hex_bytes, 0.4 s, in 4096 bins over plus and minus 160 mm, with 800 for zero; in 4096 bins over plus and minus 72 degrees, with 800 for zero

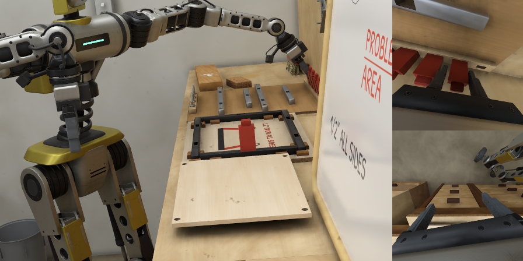R -287 334 1161, 0 100 1, -20 -1 98, 110. L 361 428 2025, 53 85 -1, 2 0 100, 48. Base. Camera 492, -3 28 96, 100 10 0

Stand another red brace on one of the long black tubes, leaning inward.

8008008008008008000007FF802806800800800EDB800800800
